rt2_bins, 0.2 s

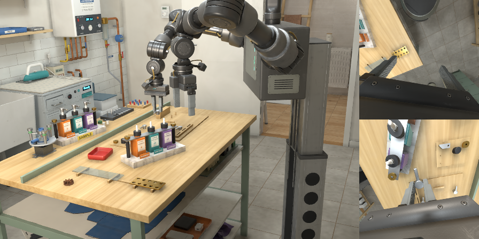R 534 -226 186, 1 0 -100, 92 -39 1, 22. L 420 291 335, 0 0 -100, -39 92 0, 110. Base. Camera 454 1598 709, -1 -95 -30, -100 2 -3

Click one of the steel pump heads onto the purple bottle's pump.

0 119 153 141 128 129 209 255 128 128 128 128 128 128 0 128 128 128
